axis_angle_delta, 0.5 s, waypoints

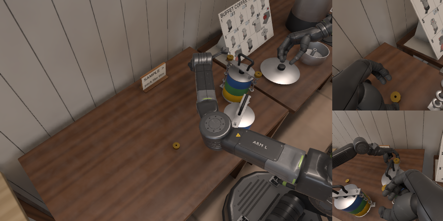R 359 -140 270, -17 74 -65, 98 7 -17, 20, tips 15 29 124, 21 65 125, 4 64 125, -12 65 121, -27 68 110. L 640 -36 80, -15 -31 -94, -91 42 1, 47, tips 15 -16 124, 24 -78 125, 6 -78 125, -10 -40 66, -21 -39 60. Base. Camera 181 647 883, 43 -40 -81, -70 -72 -1

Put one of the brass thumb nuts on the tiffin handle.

right gripper: 2.1; thumb: 0.0 0.0 0.0; index: 0.0 0.1 0.0; middle: 0.0 0.0 0.0; ring: 0.0 0.0 0.0; little: 0.0 0.0 0.0
left position: 0.6 -0.3 -2.8; rotation: -0.09 -0.52 -0.85 1.2; gripper: 4.6; thumb: 0.0 0.0 0.0; index: 0.0 0.0 0.0; middle: 0.0 0.0 0.0; ring: 0.0 0.0 0.0; little: 0.0 0.0 0.0
base: 0.0 0.0 0.0
